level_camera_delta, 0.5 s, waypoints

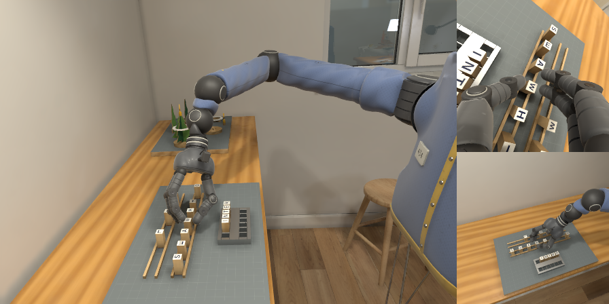R -131 463 742, -13 76 -63, -89 -37 -26, 23, tips 0 -24 177, 15 22 178, -15 22 179. Base. Camera 543, -2 37 93, 100 6 0

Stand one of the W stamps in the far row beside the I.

R500510500500500500493t500503500i500497499m500496499 B500500500
